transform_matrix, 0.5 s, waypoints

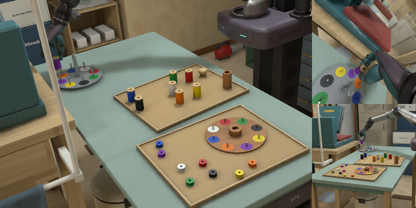R 745 -321 893, -1 1 -100, 100 8 -1, 21, tips 15 29 124, 24 65 125, 6 64 125, -10 43 56, -22 42 51. Base. Camera 1058 1156 1501, -38 -77 -51, -87 49 -10
matrix: -0.084 0.996 -0.006 0.745 0.996 0.084 0.005 -0.321 0.006 -0.005 -1.000 0.893; gripper: 0.021; thumb: 0.015 0.029 0.124; index: 0.024 0.065 0.125; middle: 0.006 0.064 0.125; ring: -0.010 0.043 0.056; little: -0.022 0.042 0.051
base: 0.000 0.000 0.000

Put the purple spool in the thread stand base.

matrix: -0.082 0.997 -0.002 0.746 0.997 0.082 0.002 -0.323 0.002 -0.002 -1.000 0.880; gripper: 0.006; thumb: 0.016 0.038 0.122; index: 0.023 0.059 0.123; middle: 0.006 0.060 0.123; ring: -0.011 0.042 0.056
